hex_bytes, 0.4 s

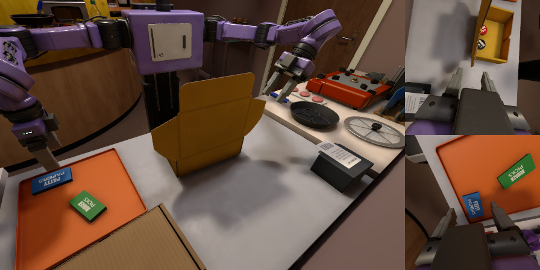R -398 365 360, 1 100 0, 49 0 -87, 81. L 236 244 530, -46 86 -22, -49 -3 87, 45. Base. Camera 467, 2 62 79, 100 -4 0

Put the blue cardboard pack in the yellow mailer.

7037F89488027F174E221800800800800800800867800800800
